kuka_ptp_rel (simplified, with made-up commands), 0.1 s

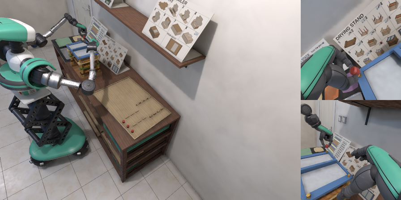R joints 64 51 -45 110 -100 47 -150, 531 -54 393, 10 63 -77, 84 36 41, 96, tips 15 -12 123, 21 106 124, 4 106 125, -13 107 122, -28 104 102. L joints 72 25 -26 63 44 -84 -2, 679 252 318, 0 -3 -100, -97 25 0, 7, tips 16 -31 124, 16 -60 125, 7 -45 63, -10 -43 56, -22 -42 51. Torso joints 299. Base. Camera -250 -1230 1191, 59 36 -72, 62 -77 12

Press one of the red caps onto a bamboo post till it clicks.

R: PTP_REL {A1 0.08, A2 -0.12, A3 -0.07, A4 -0.02, A5 -0.15, A6 0.05, A7 0.12}
L: PTP_REL {A1 -1.24, A2 0.62, A3 -0.07, A4 1.14, A5 -0.55, A6 1.36, A7 -0.32}
L: GRIP(0.0)
SET_base({forward 0.0, left -0.5, turn_left -0.04})
